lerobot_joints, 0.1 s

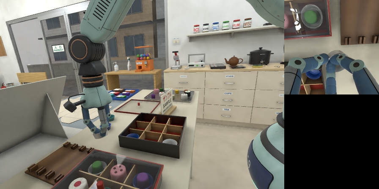R joints -6 34 98 -1 41 41, 502 59 88, -1 1 -100, 82 -57 -1, 1, tips 0 -15 146, 6 1 146, -5 1 147. Torso joints 290. Base. Camera 206 392 320, 38 -88 -27, -92 -38 -7
{"j1.pos": -6.3, "j2.pos": 33.8, "j3.pos": 98.4, "j4.pos": -0.5, "j5.pos": 41.1, "j6.pos": 41.1, "grip.pos": 1, "thumb_x.pos": 0.0, "thumb_y.pos": -14.7, "thumb_z.pos": 145.7, "index_x.pos": 5.9, "index_y.pos": 1.3, "index_z.pos": 146.3, "middle_x.pos": -4.8, "middle_y.pos": 0.8, "middle_z.pos": 146.9, "t1.pos": 289.8, "forward.pos": 0.0, "left.pos": 0.0, "turn_left.pos": 0.0}

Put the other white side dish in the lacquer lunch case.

{"j1.pos": -0.9, "j2.pos": 31.5, "j3.pos": 103.1, "j4.pos": -0.3, "j5.pos": 39.0, "j6.pos": 38.0, "grip.pos": 2, "thumb_x.pos": 0.0, "thumb_y.pos": -6.5, "thumb_z.pos": 142.0, "index_x.pos": -8.9, "index_y.pos": -5.3, "index_z.pos": 137.3, "middle_x.pos": 10.6, "middle_y.pos": -6.3, "middle_z.pos": 137.3, "t1.pos": 289.8, "forward.pos": -0.1, "left.pos": -0.2, "turn_left.pos": 0.0}
